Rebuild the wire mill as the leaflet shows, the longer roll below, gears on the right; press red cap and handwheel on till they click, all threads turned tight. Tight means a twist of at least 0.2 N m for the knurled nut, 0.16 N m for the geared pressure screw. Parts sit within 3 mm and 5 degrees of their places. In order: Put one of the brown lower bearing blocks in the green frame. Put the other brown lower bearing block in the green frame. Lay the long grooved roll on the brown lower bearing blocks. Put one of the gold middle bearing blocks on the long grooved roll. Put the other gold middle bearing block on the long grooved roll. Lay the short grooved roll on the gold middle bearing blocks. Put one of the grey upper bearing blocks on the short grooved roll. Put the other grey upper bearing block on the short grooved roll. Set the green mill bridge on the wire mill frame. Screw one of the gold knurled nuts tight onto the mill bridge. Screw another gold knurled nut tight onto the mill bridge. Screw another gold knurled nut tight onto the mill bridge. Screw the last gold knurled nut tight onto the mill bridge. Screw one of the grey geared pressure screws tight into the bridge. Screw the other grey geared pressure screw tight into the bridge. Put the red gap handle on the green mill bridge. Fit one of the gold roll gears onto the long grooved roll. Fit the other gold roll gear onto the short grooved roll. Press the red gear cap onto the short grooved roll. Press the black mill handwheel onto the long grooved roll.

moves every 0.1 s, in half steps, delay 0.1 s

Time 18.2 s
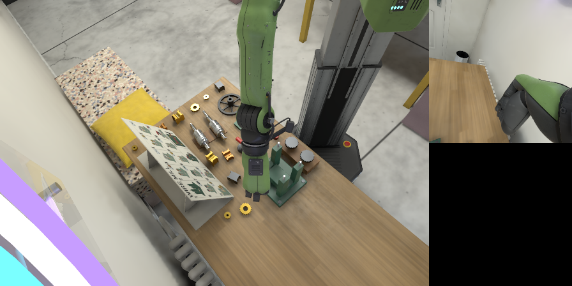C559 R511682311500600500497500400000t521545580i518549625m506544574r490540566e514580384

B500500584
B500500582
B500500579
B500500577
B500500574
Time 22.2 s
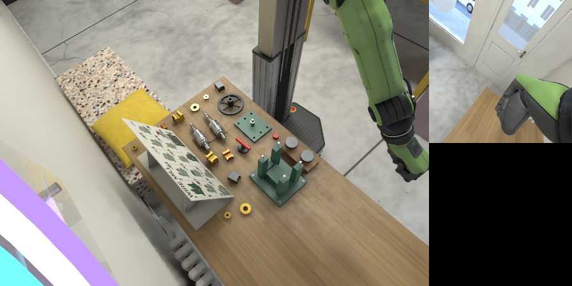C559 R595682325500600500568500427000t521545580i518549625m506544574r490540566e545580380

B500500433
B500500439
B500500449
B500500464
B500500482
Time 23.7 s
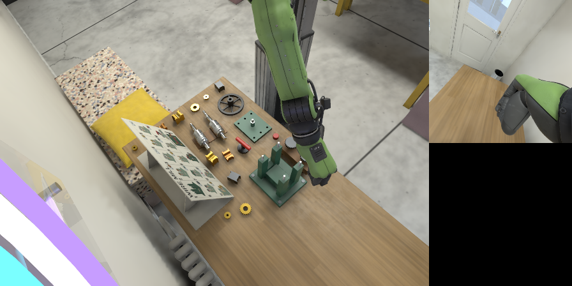C559 R544684326502600500543499410000t521545580i518549625m506544574r490540566e510582390

R408560542500528488500
R408560542498528489500
R411558542498530489500
R411558542498530489500
R412558544499530491500
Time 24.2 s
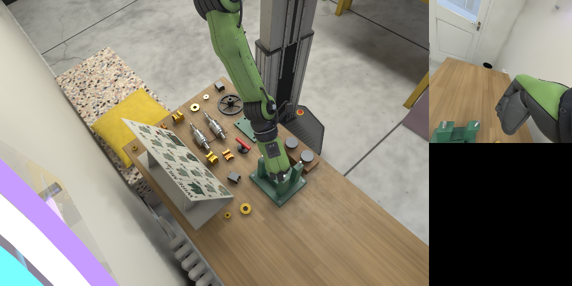C559 R521700336512599497519494402000t521545580i518549625m506544574r490540566e485596399

R412560548499532491500
R418564554499534491500
R426566559499534491500
R436568565499534491500
R445570569500536493500
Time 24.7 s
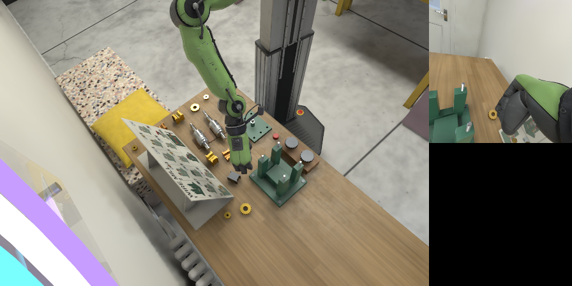C559 R499716349520598491489493401000t521545580i518549625m506544574r490540566e464617419

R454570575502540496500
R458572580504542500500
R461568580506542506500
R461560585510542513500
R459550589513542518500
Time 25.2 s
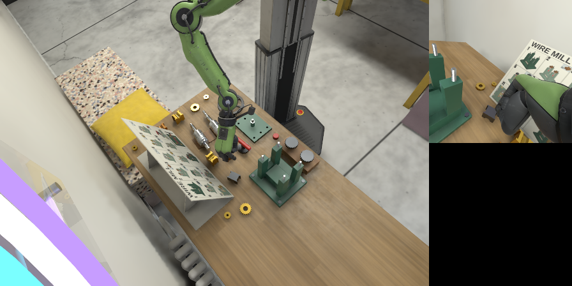C559 R486736369518598487453496412000t521545580i518548625m506544574r490540566e458640443

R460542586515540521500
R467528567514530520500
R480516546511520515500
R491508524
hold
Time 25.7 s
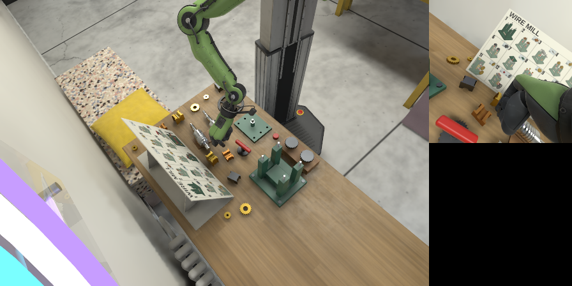C559 R476745388499600495429495430000t521545580i518548625m506544574r490540566e461652456

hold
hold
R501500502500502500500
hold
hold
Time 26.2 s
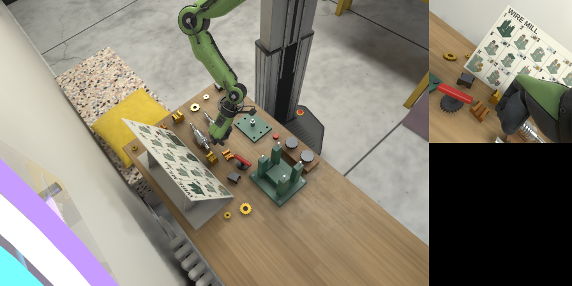C559 R476746390498600495428495431000t521545580i518548625m506544574r490540566e461652457

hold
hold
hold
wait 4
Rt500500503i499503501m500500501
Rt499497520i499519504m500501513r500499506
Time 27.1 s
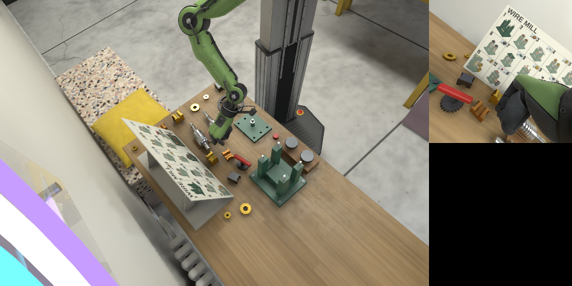C559 R476746390498600495428495431000t521545580i518549625m506544574r490540566e461652457

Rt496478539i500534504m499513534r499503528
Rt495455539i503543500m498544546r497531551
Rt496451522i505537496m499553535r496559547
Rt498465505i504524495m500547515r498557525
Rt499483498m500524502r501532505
